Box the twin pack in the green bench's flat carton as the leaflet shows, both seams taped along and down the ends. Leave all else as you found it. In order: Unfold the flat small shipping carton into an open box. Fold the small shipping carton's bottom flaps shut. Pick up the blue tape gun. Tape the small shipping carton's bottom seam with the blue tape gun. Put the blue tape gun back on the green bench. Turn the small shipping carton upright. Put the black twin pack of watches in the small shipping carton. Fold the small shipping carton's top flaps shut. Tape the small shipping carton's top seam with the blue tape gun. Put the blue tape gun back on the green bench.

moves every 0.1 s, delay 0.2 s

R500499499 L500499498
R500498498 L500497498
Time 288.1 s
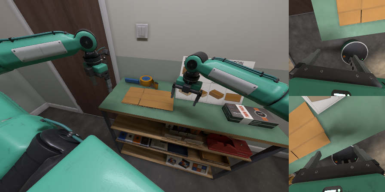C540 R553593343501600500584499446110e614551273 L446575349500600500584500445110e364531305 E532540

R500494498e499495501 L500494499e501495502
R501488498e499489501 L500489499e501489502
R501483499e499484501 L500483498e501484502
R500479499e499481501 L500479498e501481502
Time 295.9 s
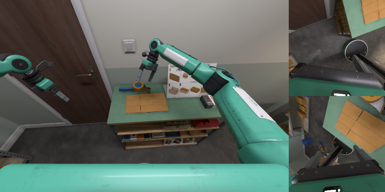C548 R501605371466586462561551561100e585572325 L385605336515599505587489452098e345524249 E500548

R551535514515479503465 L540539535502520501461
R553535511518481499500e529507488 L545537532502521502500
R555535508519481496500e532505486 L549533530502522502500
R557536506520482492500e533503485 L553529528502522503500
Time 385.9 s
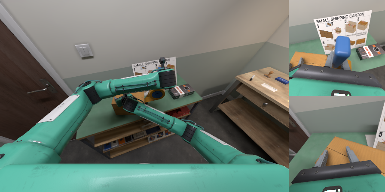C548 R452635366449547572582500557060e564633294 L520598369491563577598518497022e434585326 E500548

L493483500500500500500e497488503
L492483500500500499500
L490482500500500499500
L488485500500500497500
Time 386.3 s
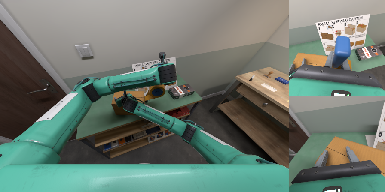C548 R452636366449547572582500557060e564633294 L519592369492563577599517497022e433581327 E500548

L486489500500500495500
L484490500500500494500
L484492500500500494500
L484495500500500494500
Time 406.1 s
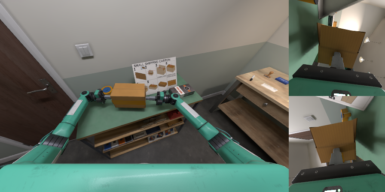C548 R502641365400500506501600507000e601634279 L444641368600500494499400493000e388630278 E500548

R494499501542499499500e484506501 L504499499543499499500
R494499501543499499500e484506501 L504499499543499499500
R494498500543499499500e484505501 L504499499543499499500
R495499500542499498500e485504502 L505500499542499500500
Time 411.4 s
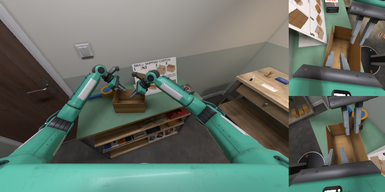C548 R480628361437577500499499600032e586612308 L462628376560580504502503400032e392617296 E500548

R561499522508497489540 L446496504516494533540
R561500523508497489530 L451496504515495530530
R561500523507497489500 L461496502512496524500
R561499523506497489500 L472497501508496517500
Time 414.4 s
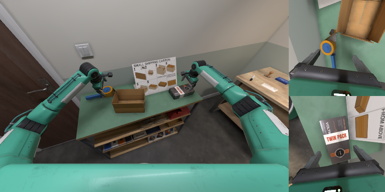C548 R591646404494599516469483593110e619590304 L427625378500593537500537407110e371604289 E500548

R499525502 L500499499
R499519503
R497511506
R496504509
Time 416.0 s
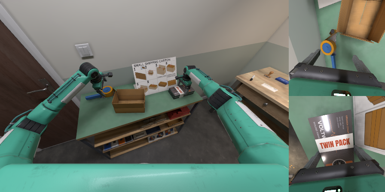C548 R589663409500600500467500594110e595590316 L427625378500593537500537407110e371604289 E500548

R500499498500500500490
R500499498500500500490
R500499498500500500490
hold
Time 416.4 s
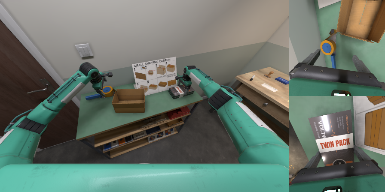C548 R590663409500600500467500594106e596590316 L427626378500593537500537407110e371604289 E500548

hold
R500486498
R499473498
R495461497500501500500
R490456494500503501500
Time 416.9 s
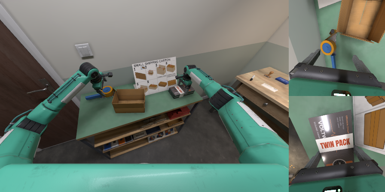C549 R589660408500600500467500594106e597590316 L427626378500593537500537407110e371604288 E500548

R487449493500503501500e512482500
R484446492500503502500
R479447491499504502500
R473450489499505502500
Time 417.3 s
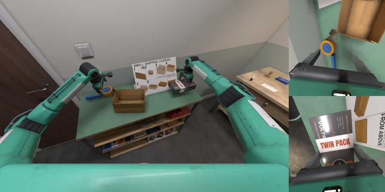C548 R585641407499600500471500596106e604585314 L427625378500593537500537407110e371604289 E500548

R464458486499505502500
R457467483500504503500
R452479480500504502500
R449488479499504502500e488503505
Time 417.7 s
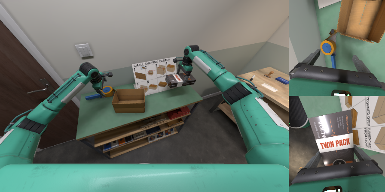C548 R572622402496600500478499597106e607579315 L427626378500593537500537407110e371604289 E500548

R447494479499503502500e485504506
R447497479499503502500
R446500478500503502500
R448499478500503502500
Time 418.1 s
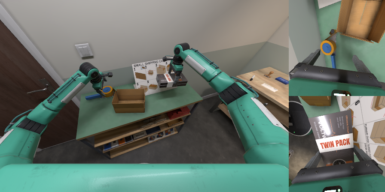C548 R550618394494600500483499599106e604580316 L427625378500593537500537407110e371604289 E500548

R448499478499503502500
R448499479499504502500
R448499479500504502500
R448499479500503502500
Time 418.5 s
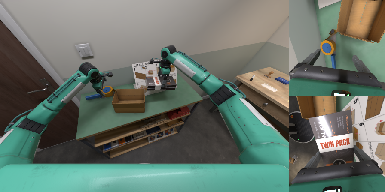C548 R528618385491600499488500599106e596585318 L428625378500593537500537407110e371604289 E500548

R449500478500503502500e471504506
R449500478500503502500
R449499479500503502500
R448499479499503502500
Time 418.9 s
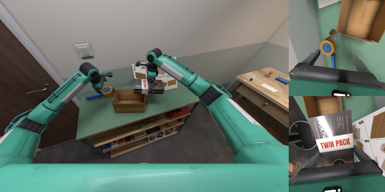C548 R505619377489599500494499600106e584588320 L428626378500593537500537407110e371604289 E500548

R449500480499503501500
R452501483500503501500
R461502489
R472503494
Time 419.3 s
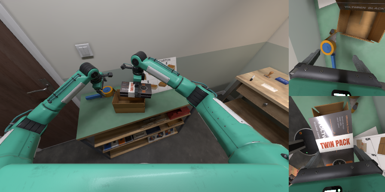C548 R483620369487599499498500600106e570590322 L428626378500593537500537407110e371604289 E500548

R486501498
R496499499
hold
hold
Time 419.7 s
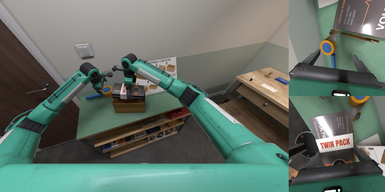C548 R472621367487599500499500600106e559590323 L428626378500593537500537407110e372604289 E500548

hold
hold
R501507499500500501500
R502516499500500502500
R506521499
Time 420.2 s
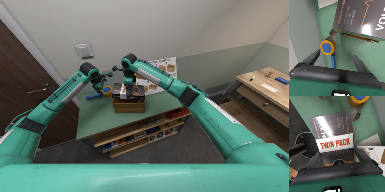C548 R472621367486599500499500600106e559590323 L428626378500593537500537407110e372604289 E500548

R508521499
R507520499
R505520498
R501521499500500501500
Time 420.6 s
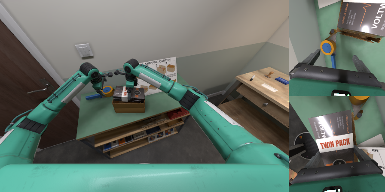C548 R473630367485599500499500600106e561595321 L428626378500593537500537407110e372604289 E500548

R499524499e499509496
R497526499500500502500e498509496
R497526500500500503500
R499525500500501503500
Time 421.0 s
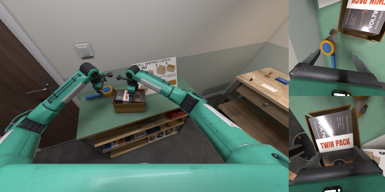C548 R474640367484599500499500600106e562599319 L428626378500593537500537407110e372604289 E500548

R500522499501501503500
R501518499501500502500
R501514499
R501507499
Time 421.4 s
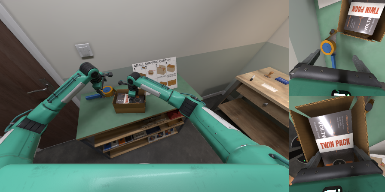C548 R473652368480598500500500600106e562605316 L428626378500593537500537407110e372604289 E500548

hold
hold
hold
R502500499500500500510
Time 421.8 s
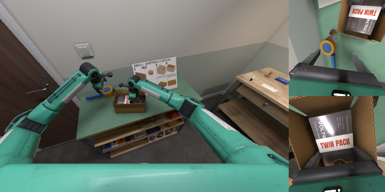C548 R473656368479598500500500600106e562606315 L428626378500593537500537407110e372604289 E500548

R502501500499500501500
hold
hold
hold
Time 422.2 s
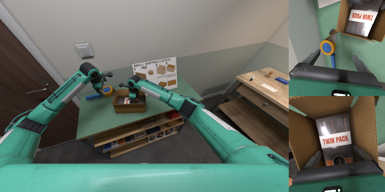C548 R473656368479598500500500600108e562606315 L428626378500593537500537407110e372604289 E500548

R502501500500500500490
R502501500500500500490
R502501500500500500490
R501499499500500500497
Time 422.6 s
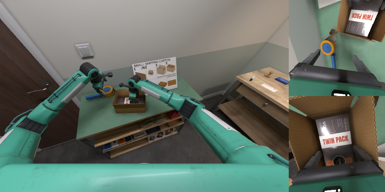C548 R473656368479598500500500600099e562606315 L428626378500593537500537407110e372604289 E500548

R501498498
hold
hold
hold
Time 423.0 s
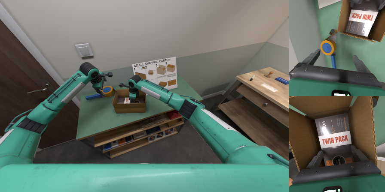C548 R473656368479598500500500600095e562607315 L428625378500593537500537407110e372604289 E500548

R501488499500500498500
R500475498500500496500
R499461497500500494500
R502453498500500493515
R514452502503500492500
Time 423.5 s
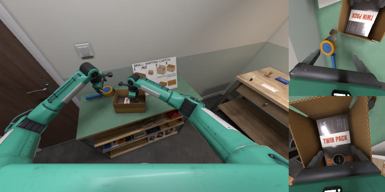C548 R473652368482598500500500600095e561604316 L428626378500593537500537407110e371604289 E500548

R528458506507500493500
R544471511511501494500
R555485514513501496500e547492500 L503500499
R559492516515501497500e553494496 L508510499
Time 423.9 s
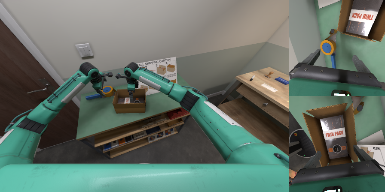C548 R479633369493600505500495600110e564594321 L428626378500593537500537407110e372604289 E500548

R558494516515500497500 L513521499
R547504512513500498500 L513525499
R534515508511501498500 L510523499
R517521504507501499500 L507515499
